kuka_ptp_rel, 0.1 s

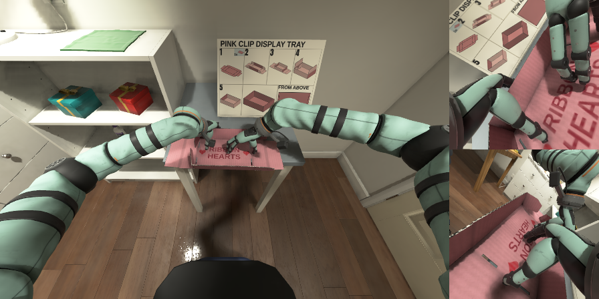R joints 85 54 -76 93 125 -54 -27, 531 -64 820, 0 4 -100, 5 100 4, 79, tips 13 -5 103, 18 87 105, 4 86 106. L joints 69 39 -53 96 62 -77 63, 601 46 813, 7 -4 -100, -89 44 -8, 81, tips 12 12 103, 18 -90 104, 3 -90 105. Torso joints 161. Base. Head 0 39. Camera 198 -1 1266, 61 0 -79, 0 -100 0

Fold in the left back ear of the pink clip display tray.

R: PTP_REL {A1 -0.91, A2 1.42, A3 2.35, A4 0.08, A5 2.51, A6 -0.20, A7 -1.92}
R: GRIP(76.0)
R: SET_index({index_x 0.0, index_y -1.8, index_z -0.3})
R: SET_middle({middle_x -0.5, middle_y 1.2, middle_z -0.6})
L: PTP_REL {A1 0.11, A2 -0.11, A3 -0.07, A4 -0.13, A5 0.16, A6 -0.23, A7 0.07}
